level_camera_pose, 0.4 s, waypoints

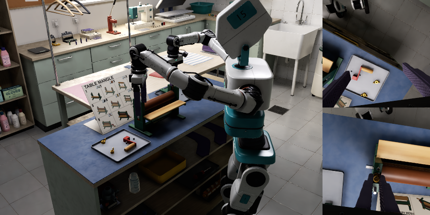R 57 708 1775, 0 100 0, -70 0 -71, 15. L -106 633 1312, 0 100 0, -13 0 -99, 128. Base. Camera 922, -1 44 90, 100 2 0
R514677694500600500430500429015 L474658578500600500487500401128 B500500500

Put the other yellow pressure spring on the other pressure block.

R514677694500600500430500429058
